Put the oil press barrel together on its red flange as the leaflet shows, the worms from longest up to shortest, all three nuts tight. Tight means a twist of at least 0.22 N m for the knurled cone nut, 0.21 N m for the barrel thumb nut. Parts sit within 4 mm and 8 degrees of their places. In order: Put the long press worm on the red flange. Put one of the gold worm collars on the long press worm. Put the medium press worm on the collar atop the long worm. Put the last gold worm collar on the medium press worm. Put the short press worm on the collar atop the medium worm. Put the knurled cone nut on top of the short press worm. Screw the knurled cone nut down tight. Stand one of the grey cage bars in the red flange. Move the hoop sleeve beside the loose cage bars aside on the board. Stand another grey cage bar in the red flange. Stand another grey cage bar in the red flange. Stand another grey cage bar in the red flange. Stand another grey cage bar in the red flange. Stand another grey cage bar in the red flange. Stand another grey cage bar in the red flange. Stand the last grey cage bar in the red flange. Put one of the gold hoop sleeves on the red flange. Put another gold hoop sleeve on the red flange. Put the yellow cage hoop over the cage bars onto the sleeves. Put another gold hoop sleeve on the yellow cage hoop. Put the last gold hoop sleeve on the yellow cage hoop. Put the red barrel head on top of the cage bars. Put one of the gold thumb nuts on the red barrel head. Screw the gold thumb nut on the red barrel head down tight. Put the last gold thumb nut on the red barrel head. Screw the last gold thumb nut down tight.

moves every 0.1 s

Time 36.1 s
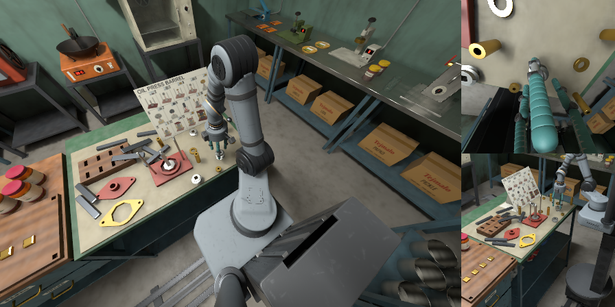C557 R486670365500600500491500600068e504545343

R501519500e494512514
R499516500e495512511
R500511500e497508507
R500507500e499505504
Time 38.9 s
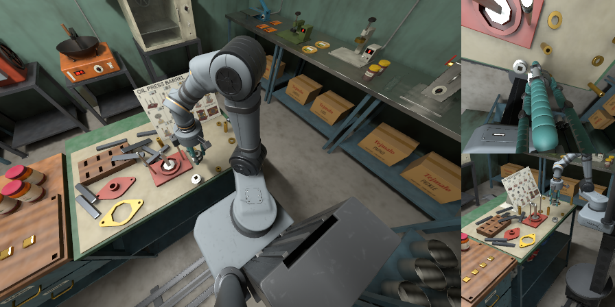C557 R462648341500600500490500599050e505539322

R453475472499499501500
R451474486
R449474501499499500500
R450476516500499500500
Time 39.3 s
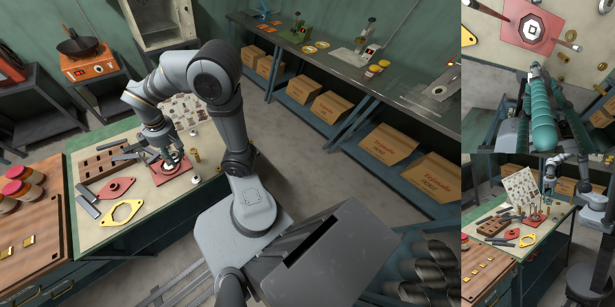C557 R441637334501600499488501599050e493540321

R454480525501499501500
R461488525
R469496522
R480505514501499501500
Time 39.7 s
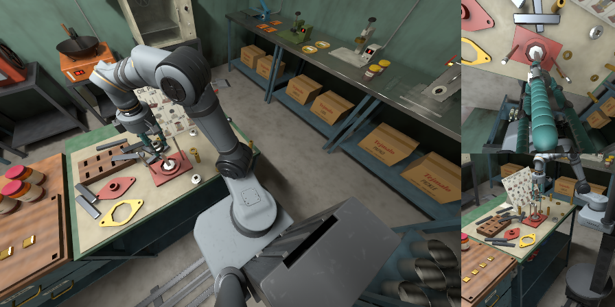C557 R425632343501600499487501599050e477545325

R490510506
R497508502
hold
hold
